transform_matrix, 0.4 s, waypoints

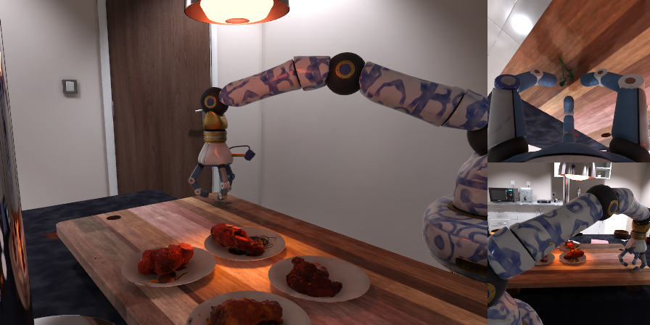R 420 -519 110, 0 1 -100, 95 30 0, 40, tips 0 -28 132, 24 14 132, -24 14 132. Camera 956 288 377, -60 -78 -18, -79 61 0
matrix: -0.300 0.954 0.001 0.420 0.954 0.300 0.006 -0.519 0.006 0.003 -1.000 0.110; gripper: 0.040; thumb: 0.000 -0.028 0.132; index: 0.024 0.014 0.132; middle: -0.024 0.014 0.132

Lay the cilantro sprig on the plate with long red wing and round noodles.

matrix: -0.304 0.953 0.003 0.420 0.953 0.304 0.005 -0.519 0.003 0.005 -1.000 0.088
